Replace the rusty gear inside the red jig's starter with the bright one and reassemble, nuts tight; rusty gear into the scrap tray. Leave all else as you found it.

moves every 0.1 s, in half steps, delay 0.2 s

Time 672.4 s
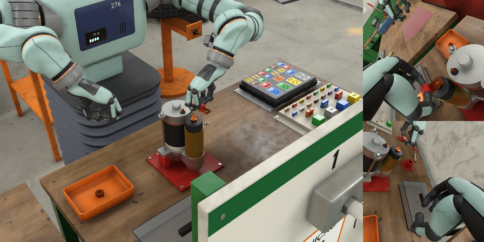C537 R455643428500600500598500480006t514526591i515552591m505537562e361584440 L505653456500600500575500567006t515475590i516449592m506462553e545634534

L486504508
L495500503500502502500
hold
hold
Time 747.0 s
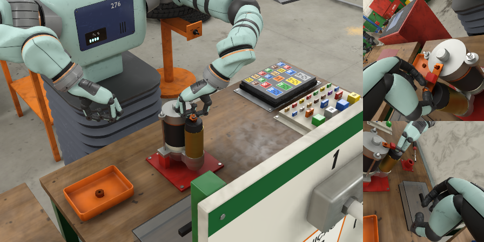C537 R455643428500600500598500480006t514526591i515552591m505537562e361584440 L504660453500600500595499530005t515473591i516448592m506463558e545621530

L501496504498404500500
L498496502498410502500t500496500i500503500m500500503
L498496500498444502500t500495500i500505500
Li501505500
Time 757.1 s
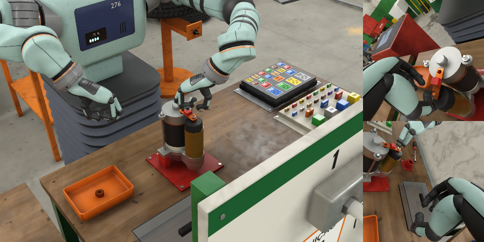C537 R455642428500600500598500480006t514526591i515552591m505537562e361584440 L504653453500600500600500494006t515474590i515447591m505464562e536617520

L501494504
hold
hold
L499498504500490500500
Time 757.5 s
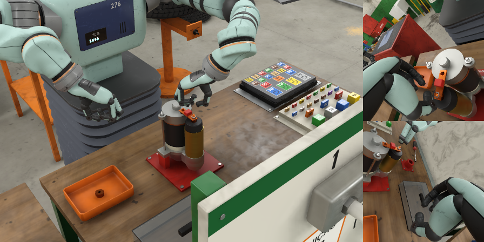C537 R455643428500600500598500480006t514526591i515552591m505537562e361584440 L504652453500600500600500494006t515474590i515447591m505464562e536617520

L499500504500478500500
L499502504498462500500
L502504502498446500500
L504504503500430502500
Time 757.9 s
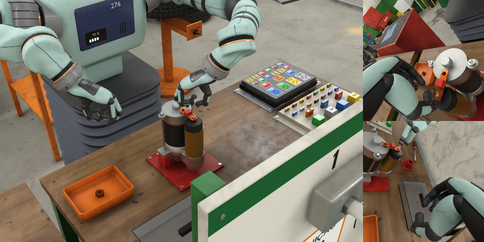C537 R455643428500600500598500480006t514526591i515552591m505537562e361584440 L504652453501600500599499510006t515474590i515447591m505464562e540618524

L503506505500420502500
L501506504498418500500
L500508502498420500500
L500510502500432502500
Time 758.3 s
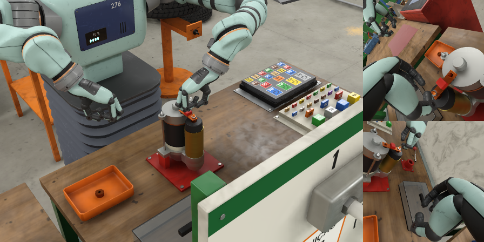C537 R455642428500600500598500480006t514526591i515552591m505537562e361584440 L504654453501600500578499563006t515474590i515447591m505464562e548617534

L500514502500446502500
L500516500500462502500
L500514502500480500500
L500510502500492500500
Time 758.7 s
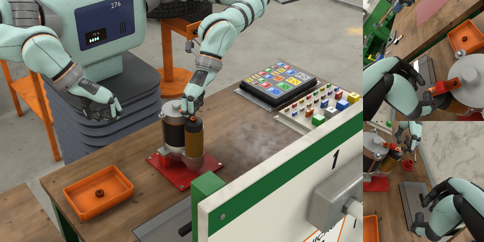C537 R455642428500600500598500480006t514526591i515552591m505537562e361584440 L504658453500600500545500589006t515474590i515447591m505464562e550613538

L500504502t500499500i500503500
Lt500496500i501505500
L499498504
Li501505500
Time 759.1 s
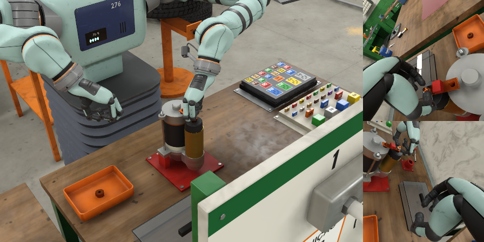C537 R455643428500600500598500480006t514526591i515552591m505537562e361584440 L504659453500600500542500591004t515473591i515449592m505464562e550614538

Lt500502500i500505500
Li500505500
Lt500498498i500503498
Lt501496498i501503497m500500498
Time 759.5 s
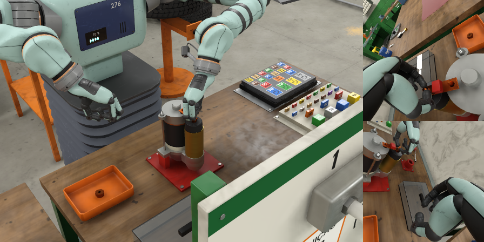C537 R455642428500600500598500480006t514526591i515552591m505537562e361584440 L504659453500600500542500591001t515472591i515453592m505464562e550614538

Lt501494498i501504497
Lm500500497
Lt500494498i501506497
Li501507497m500500498
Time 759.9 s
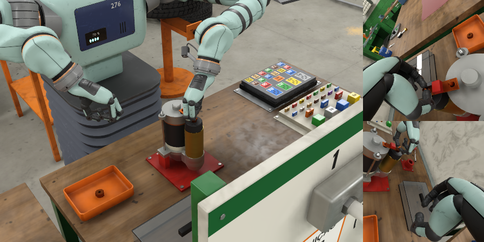C537 R455642428500600500598500480006t514526591i515552591m505537562e361584440 L504659453500600500542500591000t515471590i516453592m505464560e550614538

L501498504500502500500t500493497m500500498
L501498504498520500500t501492497i502508496
L501498504498542500500
L499498504500552500500t501491496i502509495m500499498
L499500504500552500500
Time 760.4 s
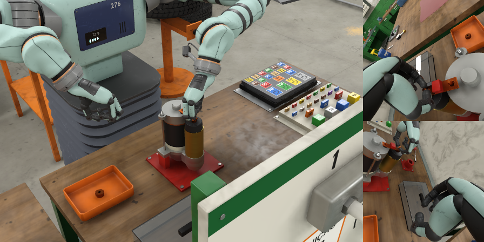C537 R455643428500600500598500480006t514526591i515552591m505537562e361584440 L504659453500600500551500586000t515471591i517453592m505464558e550616538

L499498504500552500500t501490495i499510494
L497498504500552500500
L500498502500552500500t501489494i497510494m500500499
L500498502500550500500t501491495
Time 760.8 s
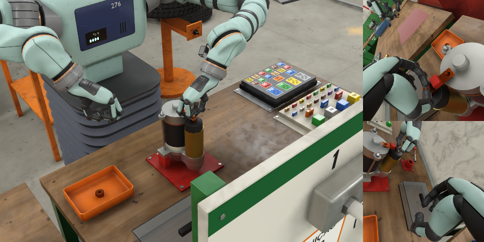C537 R455642428500600500598500480006t514526591i515552591m505537562e361584440 L504659453500600500580500560000t514470591i520455592m505463556e547620533

L500500502498532500500t500497498i499502498
Lt499500500i501500500m500500501
Lt499501500i502499500m500500501
Lt498502500i501498500
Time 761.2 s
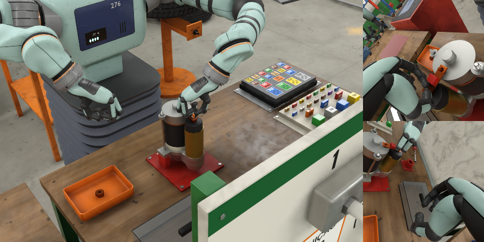C537 R455642428500600500598500480006t514526591i515552591m505537562e361584440 L504659453499600500594501535000t516471591i519454592m505463556e544622529

Lt499502499i501498500
L499498506t499504500i500494500m500500502
Lt500502499i498493500m500501503
Lt501500500i497492500
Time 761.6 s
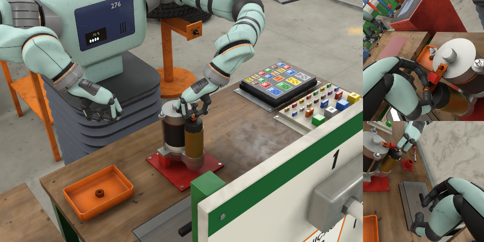C537 R455643428500600500598500480006t514526591i515552591m505537562e361584440 L504660453500600500594500535002t514473591i520453591m505463556e544622529

L499496504t501499500
Lt500499500i499499500
L500494502i499502500m500500502
L500490502i498502500
